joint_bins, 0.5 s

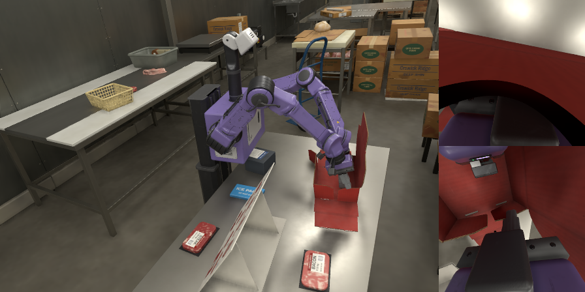R joints 145 7 17 107 -37 -27 -43, 558 -156 90, 38 5 -92, 92 9 38, 0. L joints 116 -3 44 80 -38 -61 84, 531 -14 16, 11 1 -99, 10 -99 0, 94. Torso joints 674. Base. Camera 571 -1236 883, -40 77 -49, 91 40 -12

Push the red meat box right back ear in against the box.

129 127 127 129 127 130 129 0 136 130 130 131 134 123 127 255 128 128 128 128
